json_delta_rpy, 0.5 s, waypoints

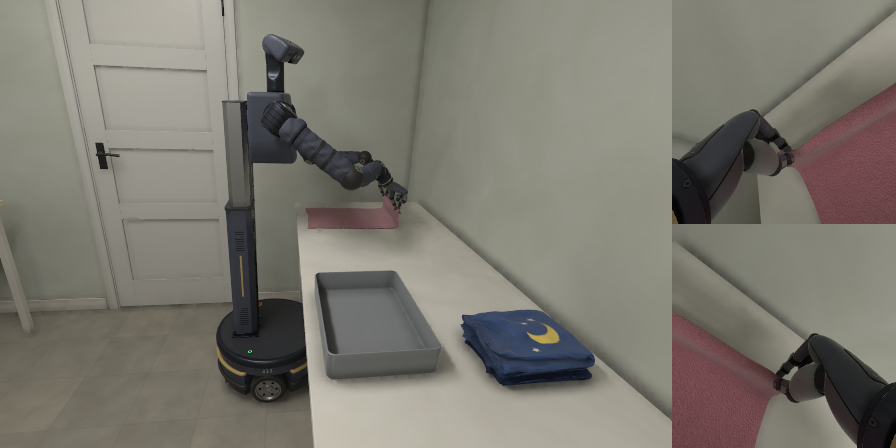R 611 3 98, 8 0 -100, 100 0 8, 0, tips 15 36 125, 17 51 126, 6 45 62, -10 43 56, -22 42 51. L 608 241 97, 8 0 -100, -100 0 -8, 0, tips 15 -38 125, 16 -53 126, 7 -45 63, -10 -43 56, -22 -42 51. Base. Camera 118 -1544 592, 12 93 -35, 99 -11 4

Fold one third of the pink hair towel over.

{"right": {"position": {"x": -45.0, "y": 0.0, "z": 32.1}, "rotation": {"roll": 0.0, "pitch": -4.8, "yaw": -0.1}, "thumb": {"thumb_x": 3.9, "thumb_y": 32.8, "thumb_z": -15.6}, "index": {"index_x": 6.8, "index_y": -31.0, "index_z": -17.7}, "middle": {"middle_x": 0.0, "middle_y": 0.0, "middle_z": -0.1}, "ring": {"ring_x": -0.2, "ring_y": 0.3, "ring_z": -0.1}, "little": {"little_x": 0.6, "little_y": -0.7, "little_z": 0.2}}, "left": {"position": {"x": -45.5, "y": -0.7, "z": 32.4}, "rotation": {"roll": -0.2, "pitch": -4.8, "yaw": 0.0}, "thumb": {"thumb_x": 4.1, "thumb_y": -33.3, "thumb_z": -16.4}, "index": {"index_x": 7.3, "index_y": 34.5, "index_z": -18.8}, "middle": {"middle_x": 0.0, "middle_y": 0.0, "middle_z": -0.1}, "ring": {"ring_x": 0.1, "ring_y": 0.4, "ring_z": -0.1}, "little": {"little_x": 0.8, "little_y": 0.6, "little_z": 0.2}}}
